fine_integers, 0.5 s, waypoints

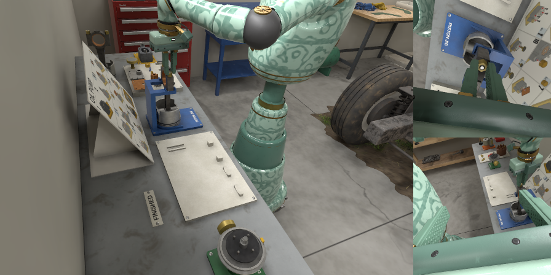R 365 -49 450, -17 90 -40, 98 21 6, 110. L 479 247 232, 0 0 -100, 91 41 0, 13. Base. Camera 460 1061 612, -12 -77 -63, -99 9 8
36481,-4866,45018,-12879,-16595,-9135,11000,47887,24664,23195,-17043,-26364,-30,1325,0,0,0

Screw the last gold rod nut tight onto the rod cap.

36472,-4879,45013,-12878,-16598,-9140,11000,47858,24660,23101,-28471,-13232,-22,35,-4,27,2
